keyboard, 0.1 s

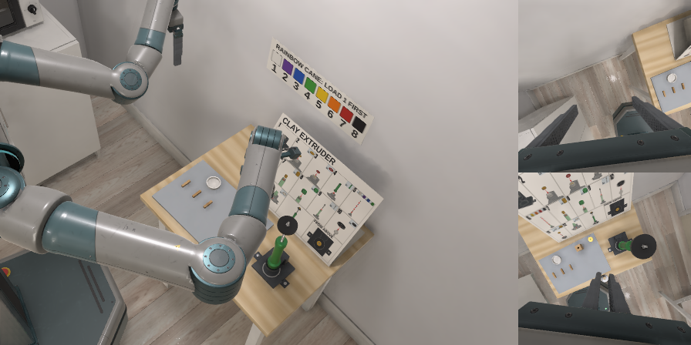R 132 1128 701, 0 100 0, 21 0 -98, 17. L -152 1123 1270, 0 100 0, 52 0 -85, 128. Base. Camera 1434, 11 81 58, 99 -13 0

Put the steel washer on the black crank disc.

R> d18 r7 s9 x5
